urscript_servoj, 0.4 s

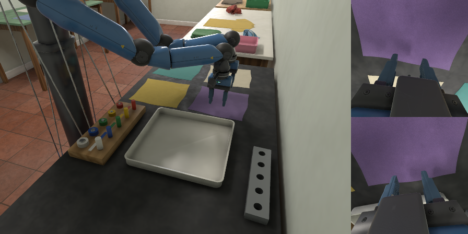R joints -30 48 45 0 -92 -58, 615 87 56, 0 0 -100, 100 -5 0, 50. L joints 6 33 72 0 -105 -99, 623 271 56, 0 0 -100, -100 5 0, 50. Torso joints 651. Base. Camera 710 -812 594, -25 78 -58, 95 31 0
servoj([-0.5153, 0.8404, 0.7773, 0.0015, -1.6141, -1.0044]) # right
rq_move(120) # right
servoj([0.1040, 0.5794, 1.2539, 0.0036, -1.8315, -1.7267]) # left
rq_move(119) # left
set_torso([0.651])
set_base([0.000, 0.000, 0.0000])

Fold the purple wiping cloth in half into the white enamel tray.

servoj([-0.5145, 0.8333, 0.7524, 0.0015, -1.5817, -1.0055]) # right
servoj([0.1000, 0.5726, 1.2254, 0.0034, -1.7963, -1.7228]) # left
set_base([0.000, 0.000, -0.0003])
